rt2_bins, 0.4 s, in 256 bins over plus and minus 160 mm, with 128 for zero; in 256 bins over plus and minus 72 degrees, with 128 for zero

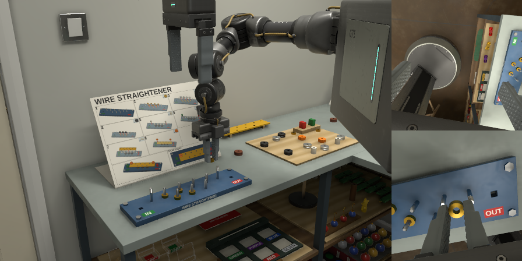R 437 -313 95, 0 0 -100, -79 -62 0, 18. L 457 107 442, 0 0 -100, 50 -87 0, 110. Base. Camera 396 734 554, 8 -94 -33, -100 -7 -3

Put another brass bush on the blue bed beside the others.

0 163 159 122 128 128 128 233 128 128 128 128 128 128 0 128 128 128
